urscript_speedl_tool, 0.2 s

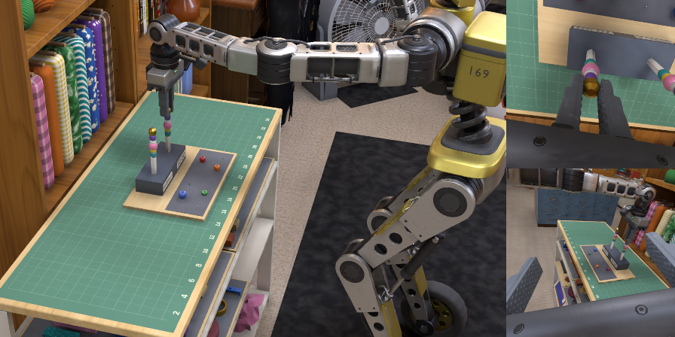R 285 744 2000, -58 9 -81, -76 -41 50, 110. L -176 957 1718, 0 100 0, -32 0 -95, 17. Camera 1864, 2 55 84, 100 -4 0

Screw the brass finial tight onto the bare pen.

speedl(in_tool([0.000, 0.000, 0.000, 0.00, 0.00, 0.00]), a=5) # right
rq_move(0) # right
speedl(in_tool([0.000, 0.000, 0.000, 0.00, 0.00, 0.00]), a=5) # left
rq_move(193) # left
